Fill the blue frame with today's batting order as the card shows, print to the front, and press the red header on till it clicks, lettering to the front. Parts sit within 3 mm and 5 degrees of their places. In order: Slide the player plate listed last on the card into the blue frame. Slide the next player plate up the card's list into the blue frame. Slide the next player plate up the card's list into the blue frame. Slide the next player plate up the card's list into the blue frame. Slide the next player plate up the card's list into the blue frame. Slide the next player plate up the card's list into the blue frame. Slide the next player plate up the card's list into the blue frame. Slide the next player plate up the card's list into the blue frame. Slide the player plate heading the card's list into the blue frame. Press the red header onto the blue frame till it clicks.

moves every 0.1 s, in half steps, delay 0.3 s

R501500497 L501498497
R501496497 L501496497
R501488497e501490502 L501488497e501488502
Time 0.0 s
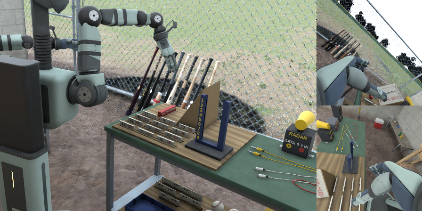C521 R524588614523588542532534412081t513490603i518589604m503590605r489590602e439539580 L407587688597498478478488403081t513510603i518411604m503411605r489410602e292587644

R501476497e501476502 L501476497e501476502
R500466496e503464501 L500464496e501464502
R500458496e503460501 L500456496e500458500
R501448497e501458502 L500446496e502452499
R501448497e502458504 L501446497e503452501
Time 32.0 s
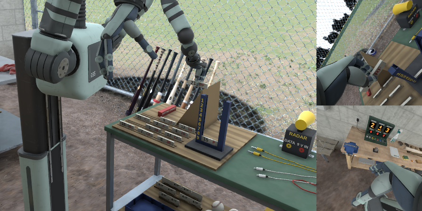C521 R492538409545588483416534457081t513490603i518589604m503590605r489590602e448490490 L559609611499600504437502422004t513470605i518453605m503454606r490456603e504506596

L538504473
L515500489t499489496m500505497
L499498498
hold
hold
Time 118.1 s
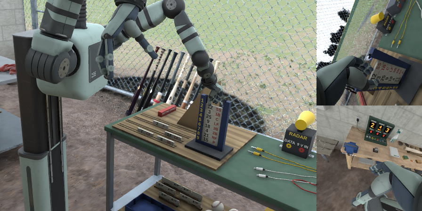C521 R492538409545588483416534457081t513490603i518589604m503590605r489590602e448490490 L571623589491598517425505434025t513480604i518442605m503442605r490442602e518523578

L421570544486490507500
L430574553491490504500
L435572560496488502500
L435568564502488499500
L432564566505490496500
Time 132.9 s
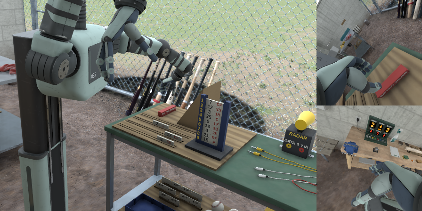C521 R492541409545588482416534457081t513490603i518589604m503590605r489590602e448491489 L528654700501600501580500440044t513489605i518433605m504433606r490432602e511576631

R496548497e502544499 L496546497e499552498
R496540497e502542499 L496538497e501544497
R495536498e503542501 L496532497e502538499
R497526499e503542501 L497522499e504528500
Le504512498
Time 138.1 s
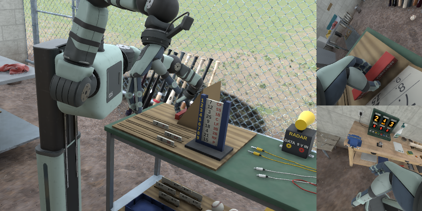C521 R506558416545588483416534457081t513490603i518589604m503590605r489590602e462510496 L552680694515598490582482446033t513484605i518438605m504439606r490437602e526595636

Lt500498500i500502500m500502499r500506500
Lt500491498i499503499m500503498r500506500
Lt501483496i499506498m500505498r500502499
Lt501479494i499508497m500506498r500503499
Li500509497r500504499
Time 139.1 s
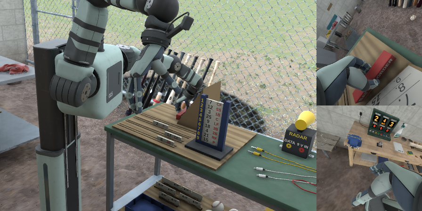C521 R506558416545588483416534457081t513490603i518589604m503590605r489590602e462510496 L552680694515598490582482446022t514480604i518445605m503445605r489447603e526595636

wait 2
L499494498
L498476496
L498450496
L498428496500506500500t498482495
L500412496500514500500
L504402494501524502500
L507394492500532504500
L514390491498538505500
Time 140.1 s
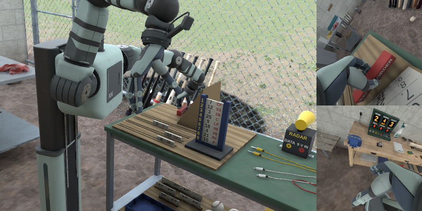C521 R507558416545588483416534457081t513490603i518589604m503590605r489590602e462510496 L553671694515598490581482445022t514480604i517445605m503445605r490447603e526586637

L518390491498538505500
L522394490499538507500
L526394485501538506500
L529398477501538506500
L528402471502536508500
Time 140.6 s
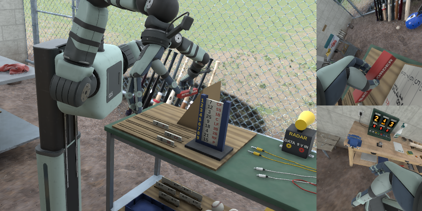C521 R506558416545588483416534457081t513490603i518589604m503590605r489590602e462510496 L555645692508599485563484424022t513480604i517445605m503445605r490447603e524563637

L528408460502536508500
L528414447502538508500r500505498
L527426432503538505500
L527436416502538504500
L525448404501536502500
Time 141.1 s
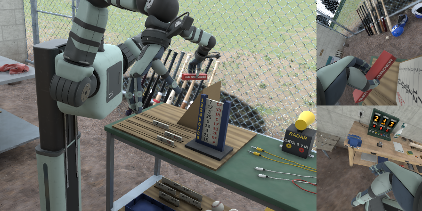C521 R506558416545588483416534457081t513490603i518589604m503590605r489590602e462510496 L563620686496599485535488407022t513480604i517445605m503445605r490447603e523547628

L523462394501536502500
L518476389502534499500
L515488387500532496500
L512498386497532495500
L508504386497532493500
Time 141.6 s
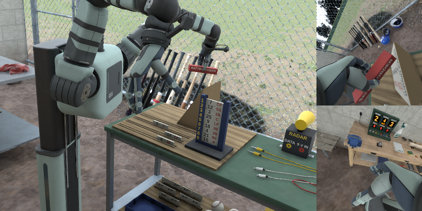C521 R506558416545588483416534457081t513490603i518589604m503590605r489590602e462510496 L570605664488599490503490401022t513480604i517445605m503445605r489447603e518532616

L506506386498530490500
L504508387498528490500
L499510387496530491500
L498510393497532493500t497482495
L500510398497534495500
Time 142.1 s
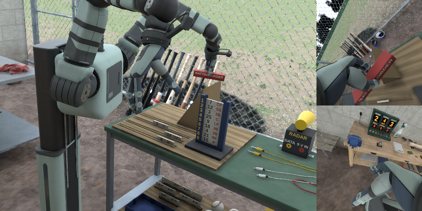C521 R506558416545588483416534457081t513490603i518589604m503590605r489590602e462510496 L574605635491599492474490404022t513480604i517445605m503445605r489447603e511523610

L506512397498536496500
L510510409498532496500
L510508429499526498500
L508504456500516500500
L502500481500508500500
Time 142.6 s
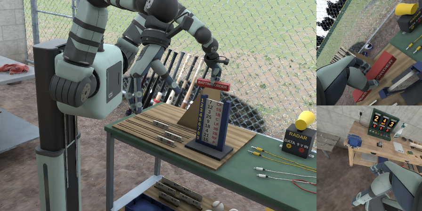C521 R506559416545588483416534457081t513490603i518589604m503590605r489590602e462510496 L575608607495600493446491416022t512480604i517445605m503445605r489447603e509519603

hold
hold
hold
hold
hold
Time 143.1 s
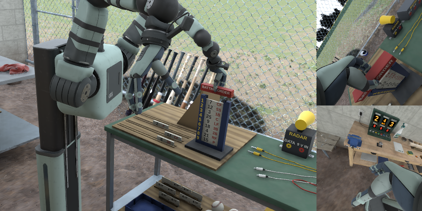C521 R506559415545588483416534457081t513490603i518589604m503590605r489590602e462510496 L577609596495600493435492424022t512480604i517445605m503445605r489447603e510519599

L501500502
hold
L499500503
hold
hold
L496508502497498504500
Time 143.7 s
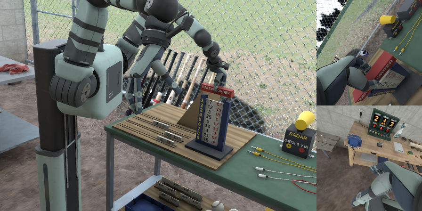C521 R506559415545588483416534457081t513490603i518589604m503590605r489590602e462510496 L578609597495600493435491424022t512480604i517445605m503445605r489447603e510520599

L496516502496498506500
L498520501
L500518500
L497514499
L496508500
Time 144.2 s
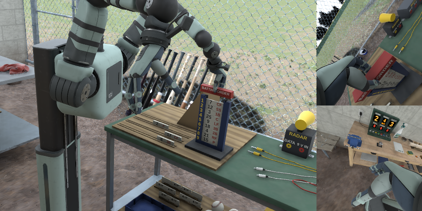C521 R506559415545588483416534457081t513490603i518589604m503590605r489590602e462510496 L577611597492599492436489424022t512480604i517445605m503445605r489447603e511521599

L497506499
L498506501
L498508501t499482495i500508497r501505498
L498508501
L497506499
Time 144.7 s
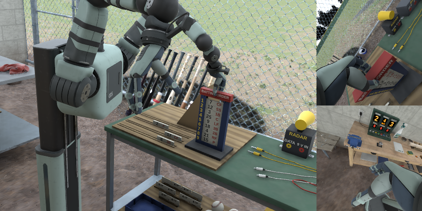C521 R506559415545588483416534457081t513490603i518589604m503590605r489590602e462510496 L578615597492599492436488424022t512480604i517445605m503445605r489447603e513522599

hold
hold
hold
hold
hold
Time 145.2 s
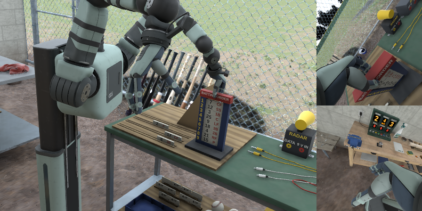C521 R506559416545588483416534457081t513490603i518589604m503590605r489590602e462510496 L578617597492599492436488424022t512480604i518445605m503445605r490447602e514523599

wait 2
L496506497t501472490i500514496m501509497r500506497
L496514497501500502500t504461482i499521492m501512495r501508496
L496520497t504461481m501513495
L497526499501500502500t504461481i499522492r501507497
L496532500t505460480i501522491m500513495r500504499
L496538500
L496538500
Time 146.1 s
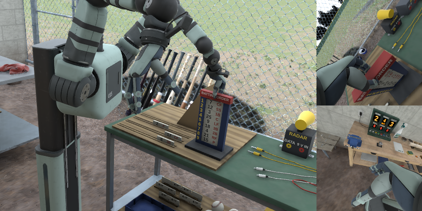C521 R506558415545588483416534457081t513490603i518589604m503590605r489590602e462510496 L578617597492599492436489424021t512479604i516445605m504446605r490447601e515523599

L498540496
L497540495
L497536493
L497524493
L497512493
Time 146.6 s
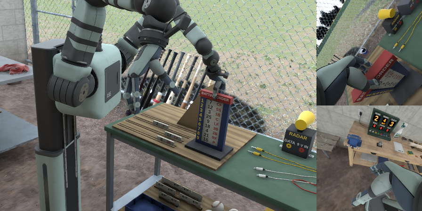C521 R505559415545588483417534457081t513490603i518589604m503590605r489590602e463510496 L578618598493600493437490423021t514481604i524448604m504448604r489448601e517524598

L497504493
L497498493
L497494493
L497492493
L497492493t504458479r501505499
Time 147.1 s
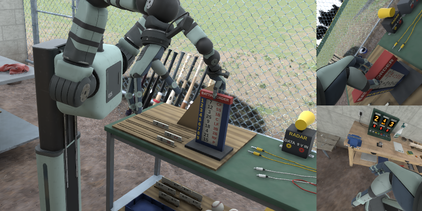C521 R507559416545588483416534457081t513490603i518589604m503590605r489590602e463510496 L578618598491599492437489423021t514481605i524448604m504448604r489448601e516524598

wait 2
L497496495t501477493i495511496m500506498r500502499
L496498497t499500500i499500500m500501500r499500500
Lt500501500i501500500m500499500r500499500
Li502500500r500499500
Lt500500499i501500500m500499500r500499500
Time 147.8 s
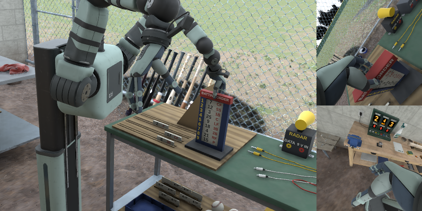C521 R507558416545588483416534457081t513490603i518589604m503590605r489590602e462510496 L578618598491599493437489423021t514481605i524447605m504447605r490448602e515523598

L496492497i500499500m500499500r500498500
L496474497t499503500i499495500m500495500r500494500e492494506
L493454499501500497500t499505500i497491500m500490500r500491500
L479448499501500488500t499506500i496488500m500488500r500489500
L464454499500500478500t499507500i496488500m500489500r500488500
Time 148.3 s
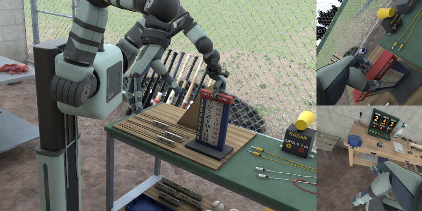C521 R506558416545588483416534457081t513490603i518589604m503590605r489590602e462510496 L577617598491599492437488424026t515483604i525444605m504445605r490446602e515523599

L451462499501500469500i496493500
L442466499503500465500
L441468497502500463500i498500500
L444470498502500466500
L453478498502500472500e473494522
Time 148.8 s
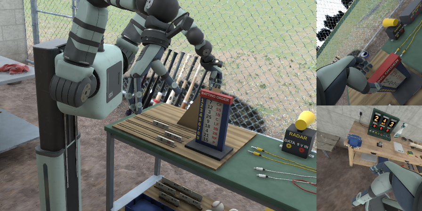C521 R506559415545588483416534457081t513490603i518589604m503590605r489590602e462510496 L572606597505600493435498424048t513491604i520429605m504431605r490431602e504516603

L466482498501500479500e501510539
L484490499501500488500e511512532
L495496503500500496500e507506510
L498500501
hold
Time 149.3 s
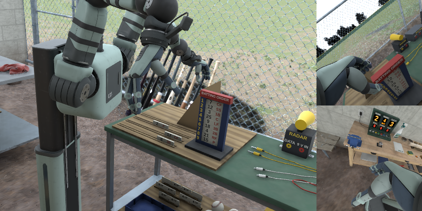C521 R506559415545588483416534457081t513490603i518589604m503590605r489590602e462510496 L560599596532595495437517424050t513492604i518429605m504430605r490429602e493513608

hold
hold
hold
hold
hold
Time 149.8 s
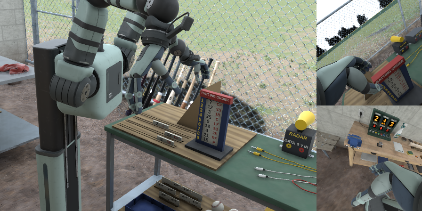C521 R506559415545588483416534457081t513490603i518589604m503590605r489590602e462510496 L559599596534594495438518424050t513492604i518429605m504430605r490429602e494513609

hold
hold
hold
hold
hold
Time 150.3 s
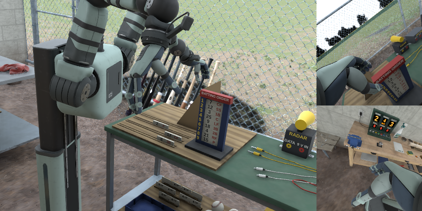C521 R506559415545588483416534457081t513490603i518589604m503590605r489590602e462510496 L560599596534594495438518424050t513492604i518429605m504430605r490429602e494513609

hold
hold
hold
hold
hold
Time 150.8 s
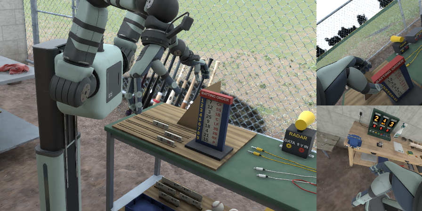C521 R506559415545588483416534457081t513490603i518589604m503590605r489590602e462510496 L559599596534594495438518424050t513492604i518429605m504430605r490429602e494513609

done
